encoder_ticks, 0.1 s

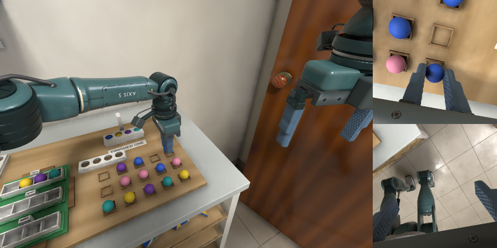R joints 129 64 -95 122 -60 106 -119, 323 -258 255, 0 0 -100, 0 -100 0, 110. L joints 98 3 -109 59 -74 78 -16, 552 0 50, 0 0 -100, 94 35 0, 26. Torso joints 354. Base. Camera 116 -11 448, 81 -10 -58, -12 -99 0
3513,2781,962,3435,1370,3251,694,110,3159,2077,807,2714,1210,2941,1863,26,354,0,0,2048

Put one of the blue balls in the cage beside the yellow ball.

3514,2780,962,3435,1371,3251,695,110,3190,2159,810,2815,1208,2943,1876,24,354,0,0,2048
